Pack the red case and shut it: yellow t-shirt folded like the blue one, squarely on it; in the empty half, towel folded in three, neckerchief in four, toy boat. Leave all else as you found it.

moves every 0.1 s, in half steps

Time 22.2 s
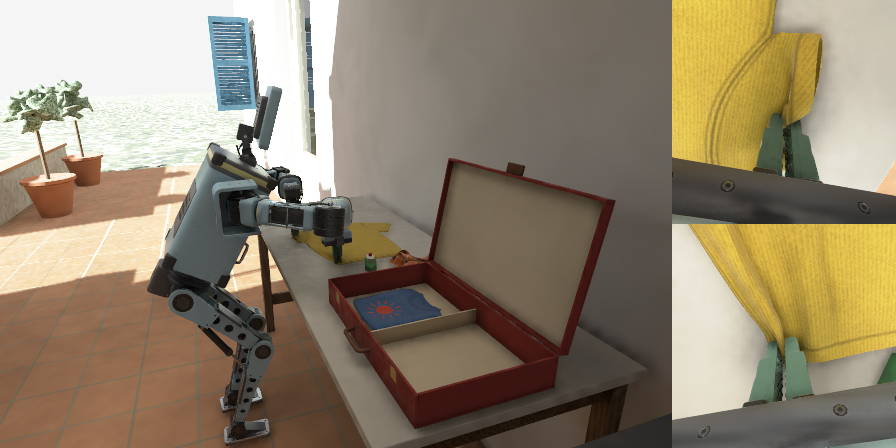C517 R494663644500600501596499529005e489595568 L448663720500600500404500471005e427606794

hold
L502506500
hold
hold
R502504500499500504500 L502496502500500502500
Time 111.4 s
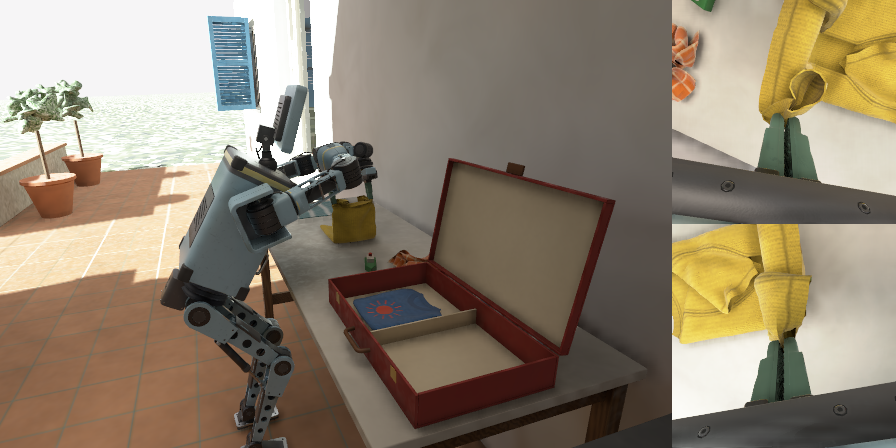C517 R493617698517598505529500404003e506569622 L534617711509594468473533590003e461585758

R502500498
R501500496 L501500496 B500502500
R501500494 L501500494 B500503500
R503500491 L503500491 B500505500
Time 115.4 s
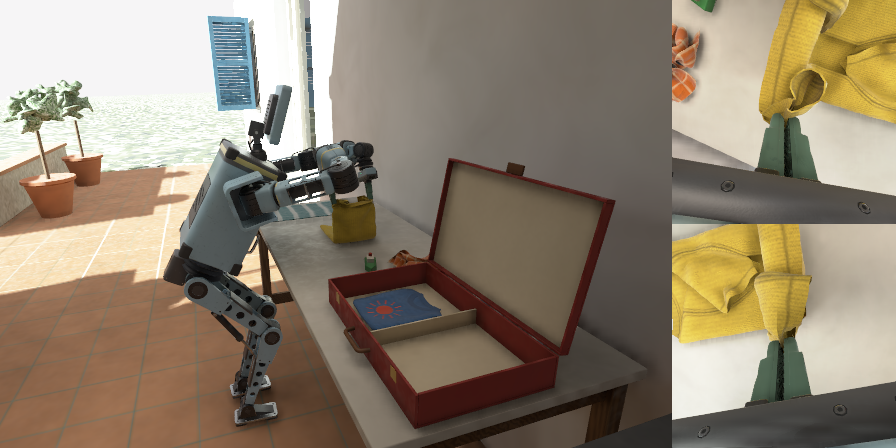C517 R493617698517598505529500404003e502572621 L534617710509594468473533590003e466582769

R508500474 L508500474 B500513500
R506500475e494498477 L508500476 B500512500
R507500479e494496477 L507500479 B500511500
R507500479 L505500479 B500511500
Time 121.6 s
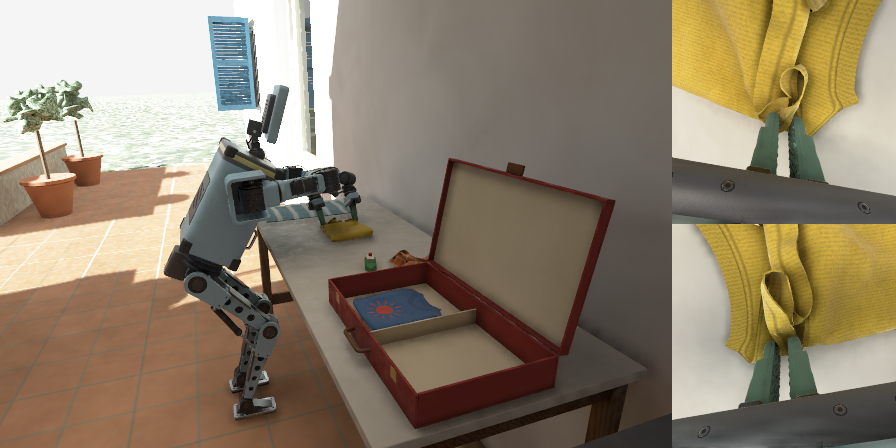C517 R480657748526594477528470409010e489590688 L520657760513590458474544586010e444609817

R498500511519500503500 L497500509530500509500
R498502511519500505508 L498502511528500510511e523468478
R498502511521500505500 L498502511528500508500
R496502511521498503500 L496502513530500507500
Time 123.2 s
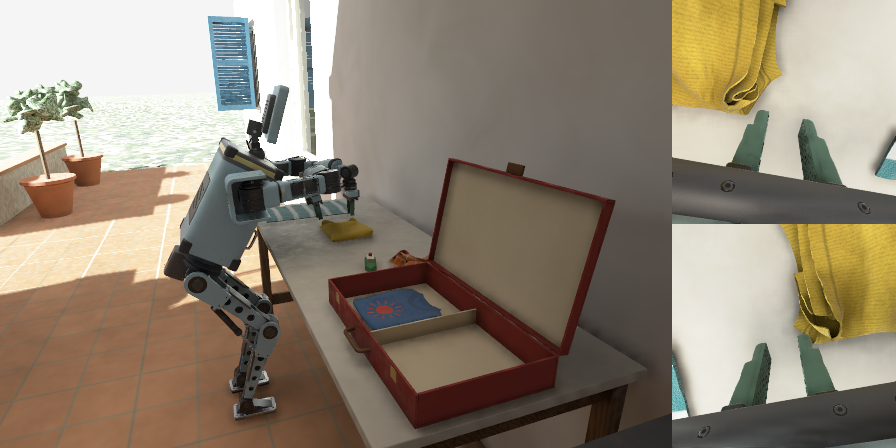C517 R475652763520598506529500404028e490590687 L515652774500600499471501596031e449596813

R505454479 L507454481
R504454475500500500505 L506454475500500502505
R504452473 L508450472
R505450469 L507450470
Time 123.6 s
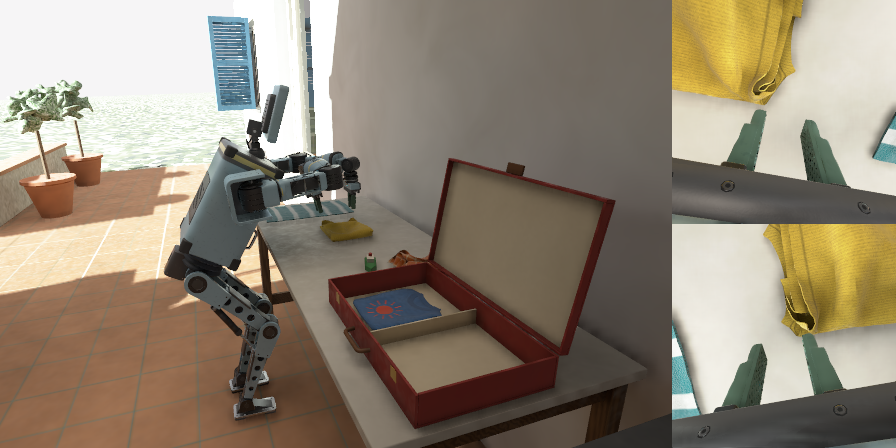C517 R476642758520598507529500404036e492585682 L517642770500600500471500596036e451591810

R506450463 L508452464
R509452458e514468461 L509452458
R509456454 L511456456
R509458454498500500503 L512458451500500498504
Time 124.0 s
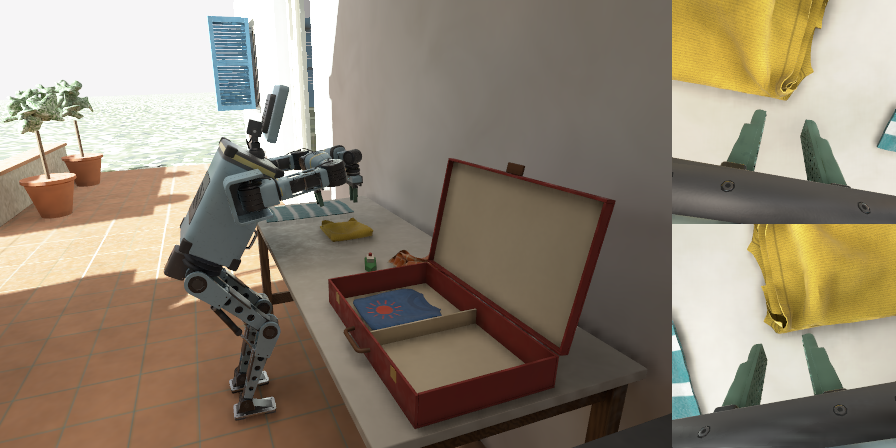C517 R478632749520598507529500404036e495579673 L519632761500600500471500596036e455586803

R509464454 L511464454e518476461
R509466456 L511466456500500500500e516476459
R507468458 L510468460e512478462
R508470460 L510468460
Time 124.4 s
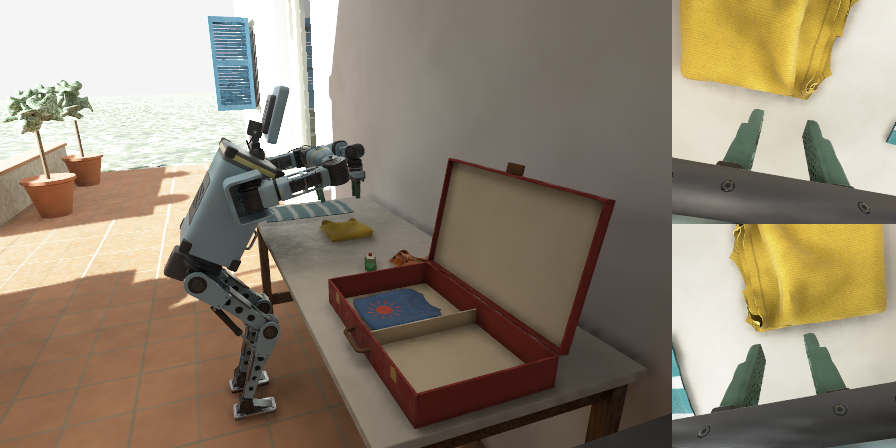C517 R480624739520598506529500404039e497575665 L521624752500600500471500596040e458581794

R506480473 L506478475
R502494489 L502494489
hold
hold
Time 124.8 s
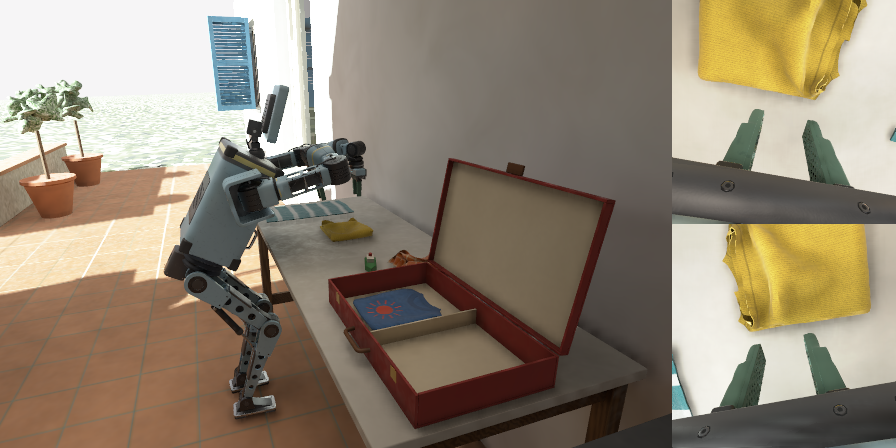C517 R480622736520598506529500404039e498574661 L522621748500600500471500596040e459580791

hold
R500500498 B500498500
B500493500
B500487500
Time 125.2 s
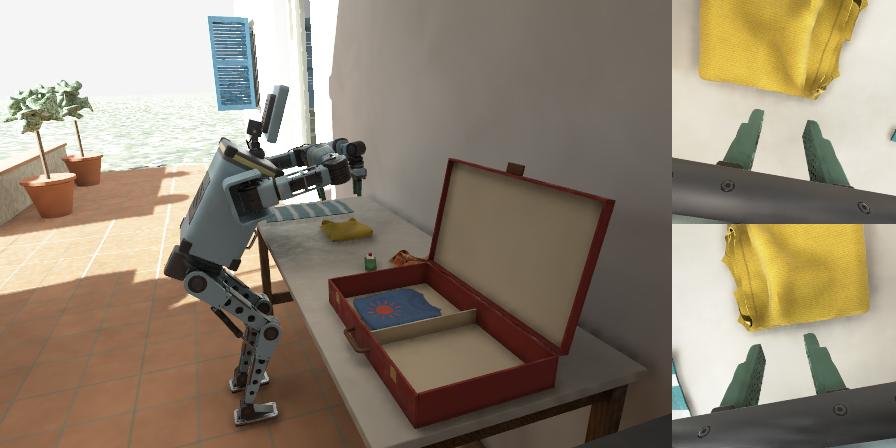C517 R481622735520598506529499404039e498574660 L522621748500600500471501596040e460580790

B499480500
B499475500
B499470500
B499467500
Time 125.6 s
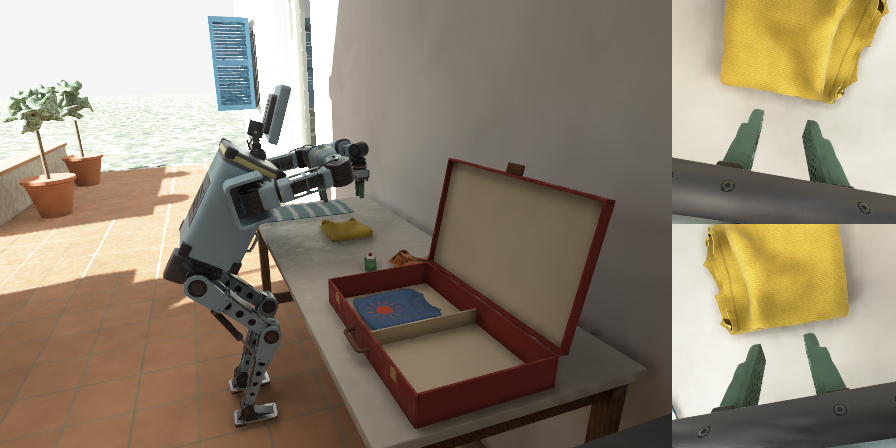C517 R483621725520598506529499404039e501574650 L525621738500600500471500596040e462580780

B499465500
B499465500
B499465500
B499467500
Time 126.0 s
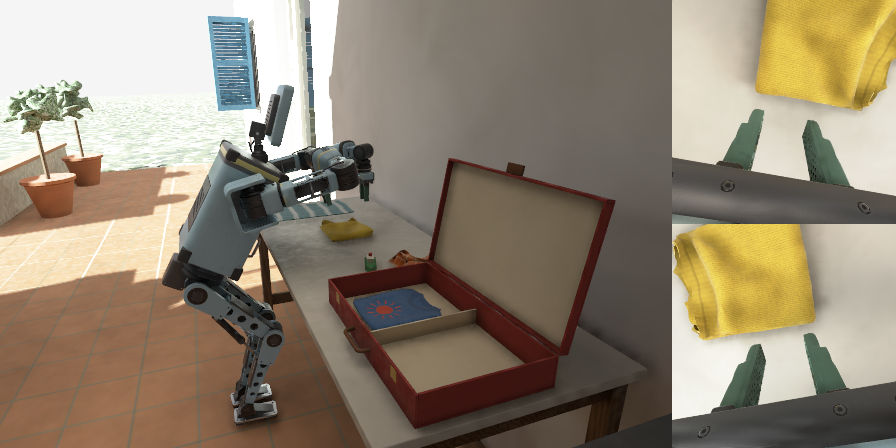C517 R487621710520598506529500404039e505574636 L529621723500600500471500596040e466580765

B499469500
B499473500
B499478499
B499484499
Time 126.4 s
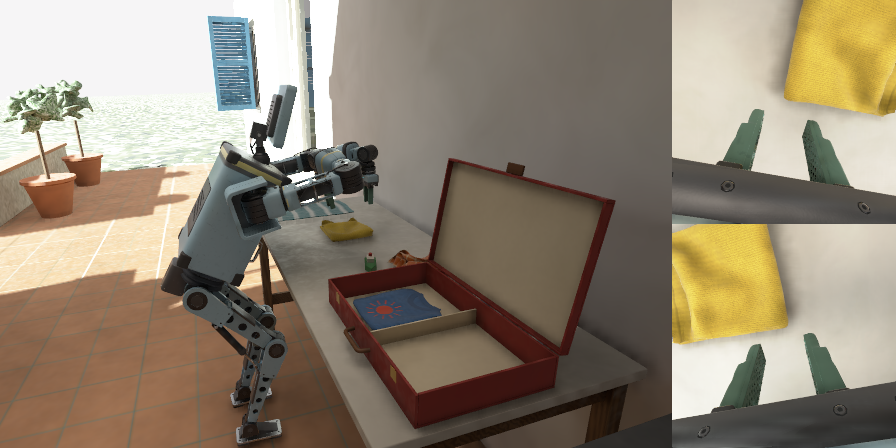C517 R491621698520598506529500404039e508574624 L532621711500600500471500596040e470580754

B500490500
hold
hold
hold
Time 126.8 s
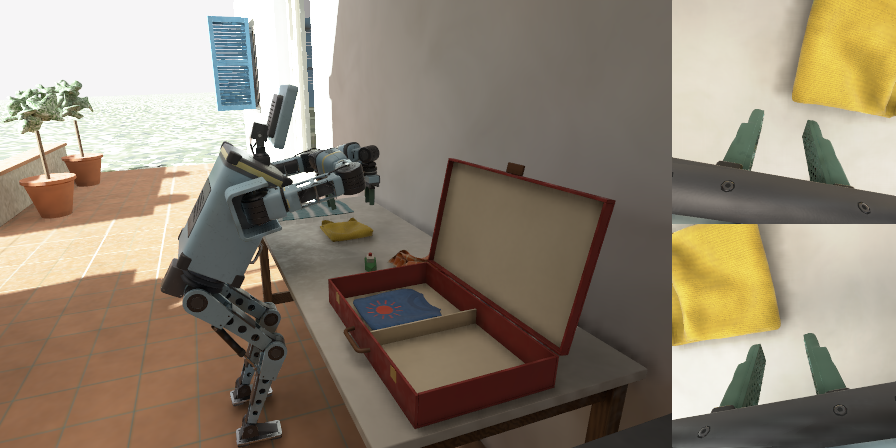C517 R491622696520598506529500404039e509574622 L533622709500600500471500596040e470580751

hold
hold
hold
hold
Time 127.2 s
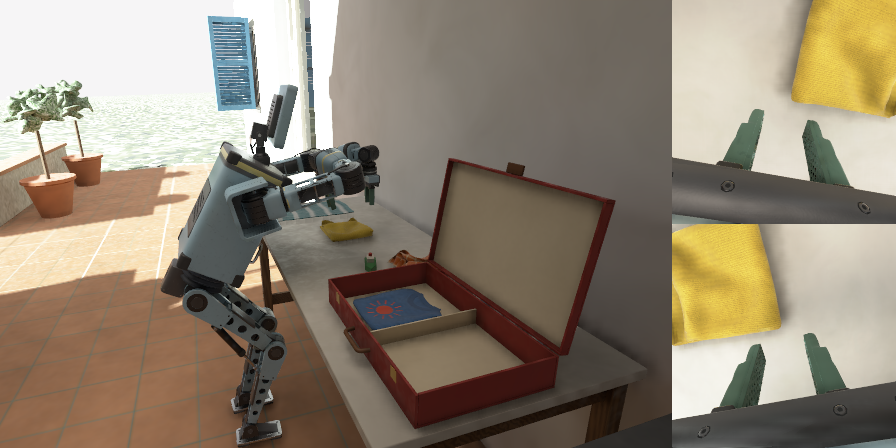C517 R491622696520598506529500404039e508574622 L533621709500600500471500596040e470580751

hold
R500514502502500502500 L500514502502500502500
R501530506505500505497 L499530504506500501497
R503542508505500507500 L499540506509500503500
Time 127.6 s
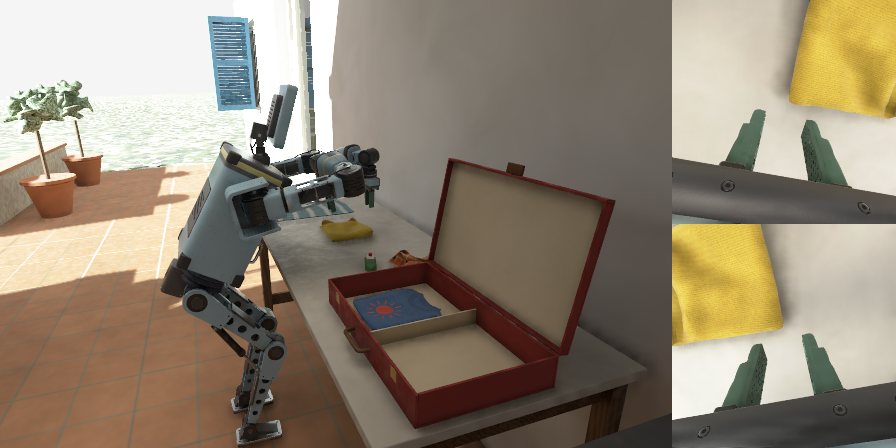C517 R491626697518598508529502404036e509576621 L533626709500600503471497596037e471581751

R504544510507500507500 L499542508509500503500
R503546508507500507500 L499546508509500503500
R503548508509498507497 L499548508509500503496
R504548510509498509500 L499550508511500502500
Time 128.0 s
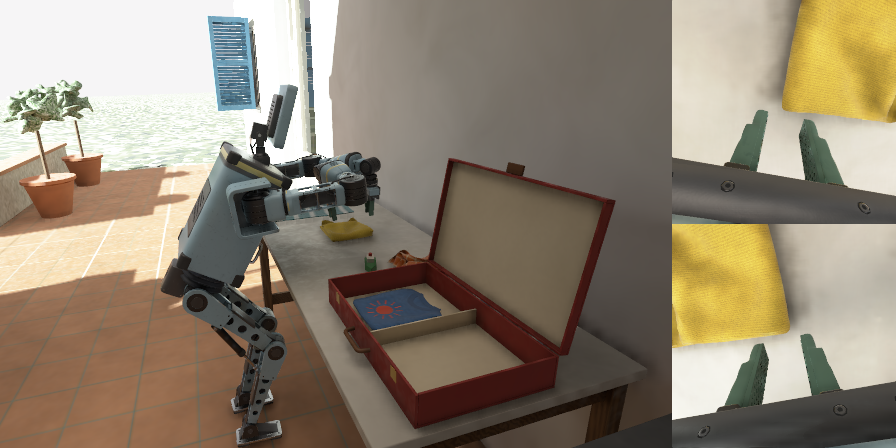C517 R492636699513598514529509405033e511584619 L533636711497600509471490595033e471585750

R504548510509500509500 L500550510511500502500
R504546510507500507500 L499546508509500503500
R501544508507500507497e503528491 L499544508509500503497e504512489
R501540508507500507500 L501540508509500503500
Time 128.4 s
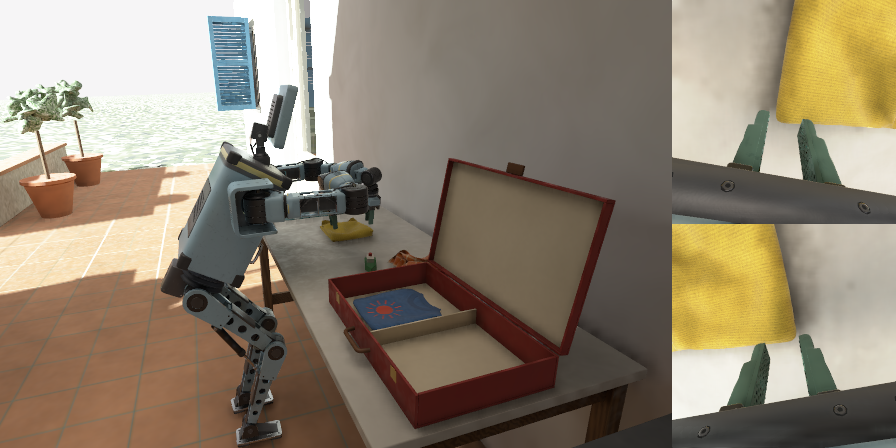C517 R492645701507598519528516406030e512592617 L533646713495599516472483594030e472590748

R503534506505500505500 L501532506506500501500
R501520504503500504500 L498520502
R500508502
hold
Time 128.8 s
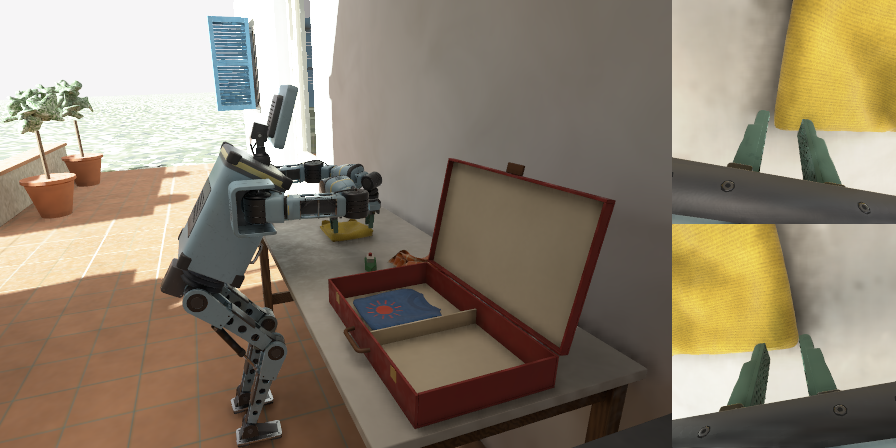C517 R493649702505598521528519406030e512595616 L533649714495598518472481594030e473592748

hold
R500510502 L500510502
R499520504500498500503 L499520506500500502503
R499526504 L499528508
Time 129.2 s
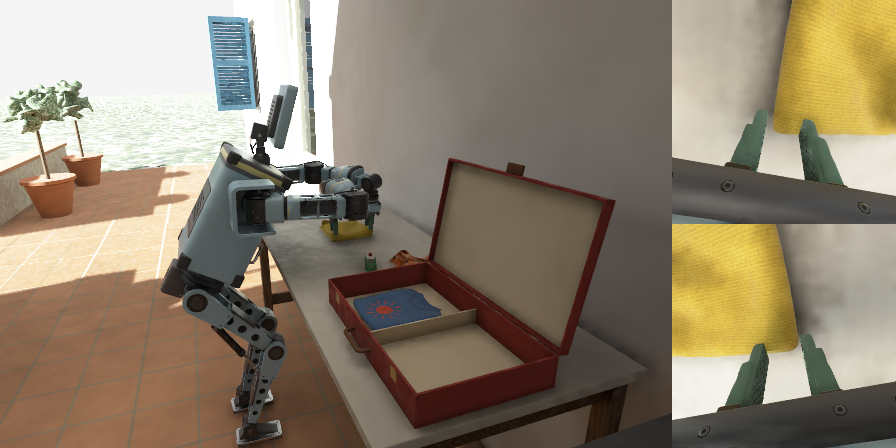C517 R493652702504598521529519406033e512597617 L533652715494598518472481594033e472593748

R501528504 L499528508
R501528504 L497530509
R501528504 L497530509
R501528504 L499528506
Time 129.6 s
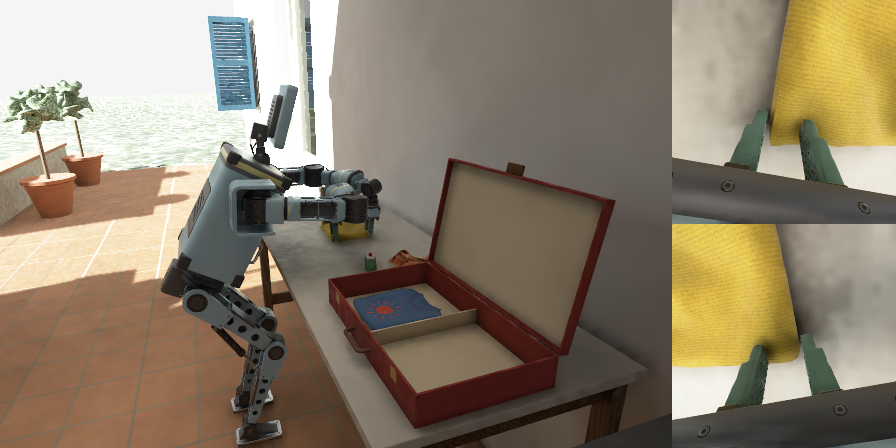C517 R493658703504598521529519406033e511600617 L532658716494598518472481594033e472596749

R500524502 L500524502
R498514500 L500514502
hold
hold
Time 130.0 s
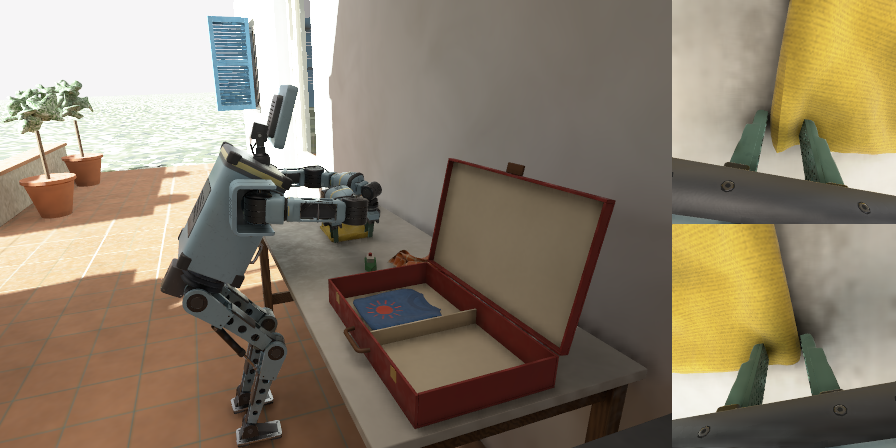C517 R493660703504598521529519406033e511602618 L532661717494598518472481594033e472598749

hold
L500502500
R500502502 L500504500
R500506502 L500506500
R500508502 L500508502
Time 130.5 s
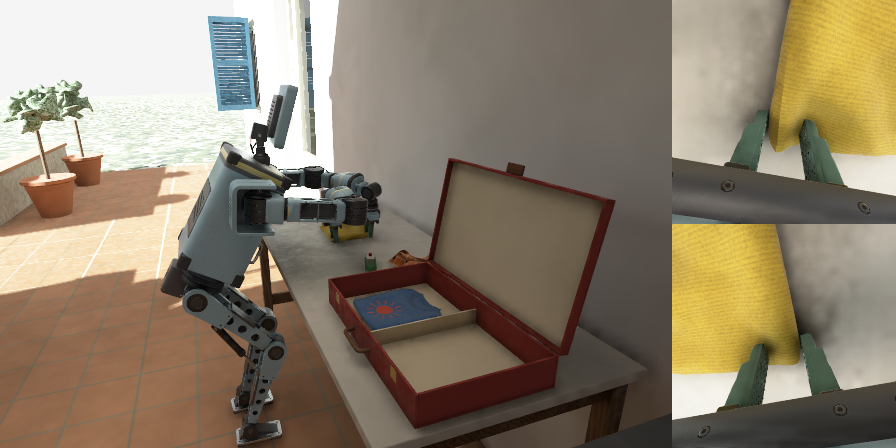C517 R493661704504598521529519406033e511603618 L532661717494598518472481594033e472598749

R502506502 L500508502
R502506502 L498508502
R500508500 L498508502
L500508502
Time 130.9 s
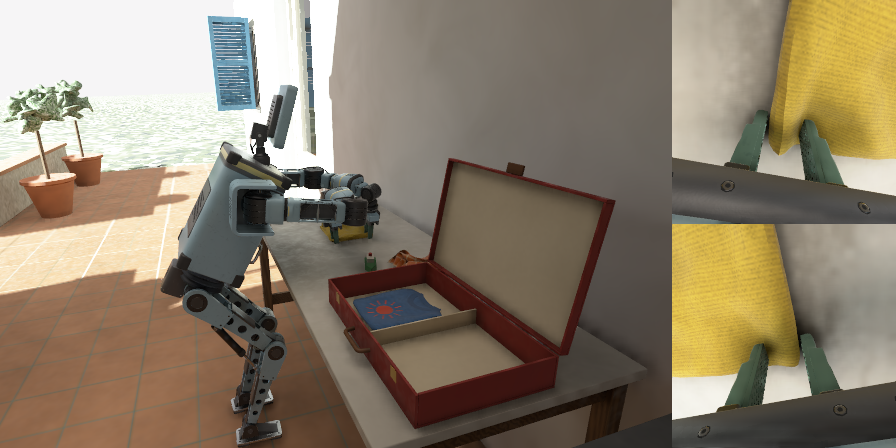C517 R493662704505598521529519406033e511603618 L532663717494598518472481594032e472599749

R500506500 L500508500
hold
L500508502
R500508502 L500508502500500500500
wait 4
R500508502500500500497
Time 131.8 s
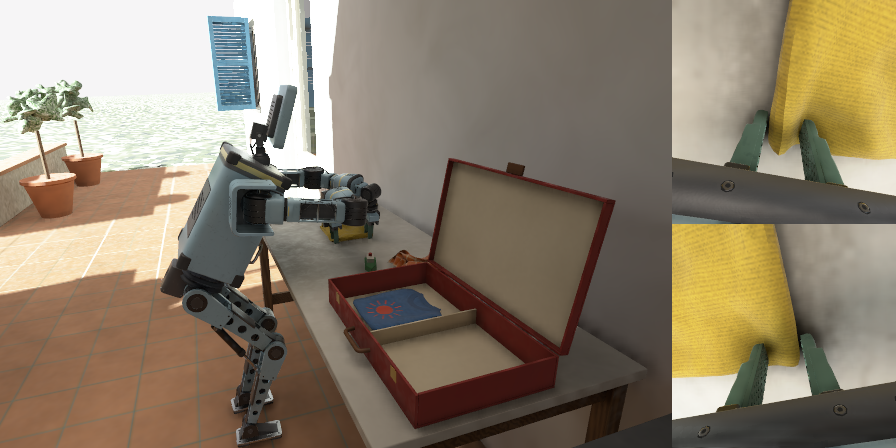C517 R493662704505598521529519406033e511603618 L532663717494598518472481594032e472599749

R500506502502500502500 L500508502502500500500
R501506504506500501496 L501508504506500501496
R501506504509500503500 L499508504509500503500
R499508504507500503496 L499508506507500503495
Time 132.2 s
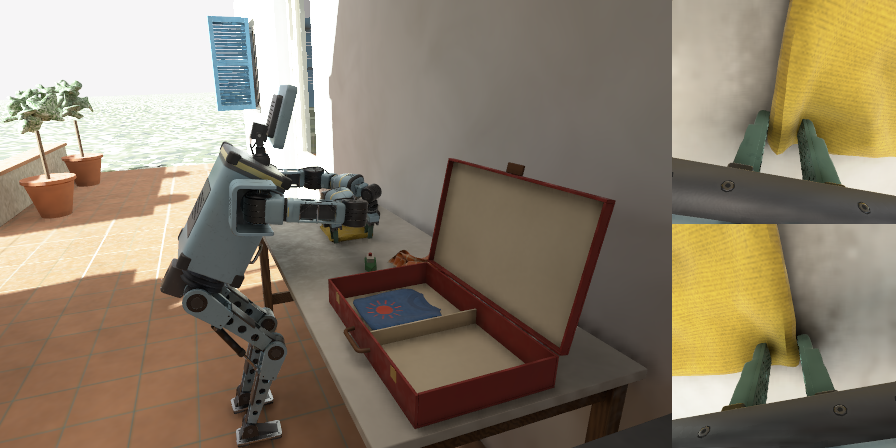C517 R493662704504597524529522407028e511604617 L532662717494598521472478593029e472599748

R499508504507500503500 L499510508507500503500
R499506506507500503496 L499508508509500503496
R497506507509500503500 L499508508509500503500
R499506508509500503496 L497508509509500503496
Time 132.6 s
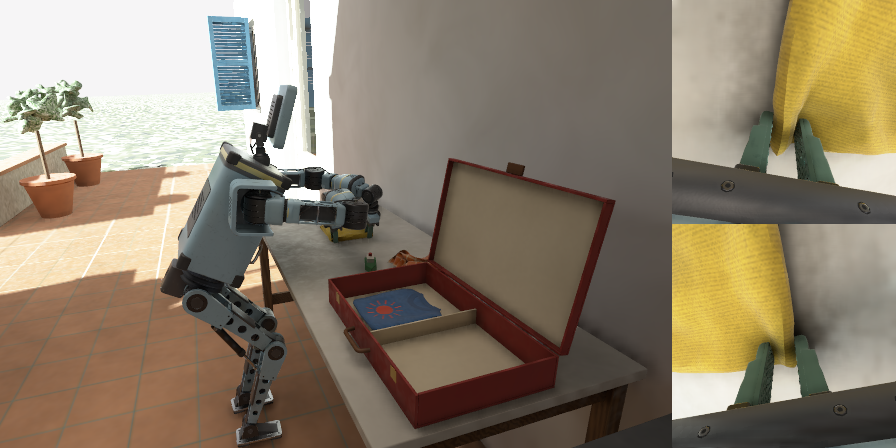C517 R493662705502596528528527408022e511606615 L532662717492596525473473592022e473599746

R499506506509500503500 L498508511509500503500
R499506506507500503495 L498506511509500503495
R499506506507500503500 L498506511509500503500
R497504507509500503495 L499506508509500503496
